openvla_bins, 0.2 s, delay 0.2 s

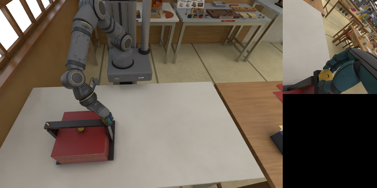R -151 112 602, -4 64 77, 81 48 -35, 21, tips 12 19 104, 20 52 105, 5 54 105. Base. Camera 754, 4 -64 -77

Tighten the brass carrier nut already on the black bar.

128 128 128 128 130 132 19 128 128 128 128 128 128 128 128 128 128 128 128
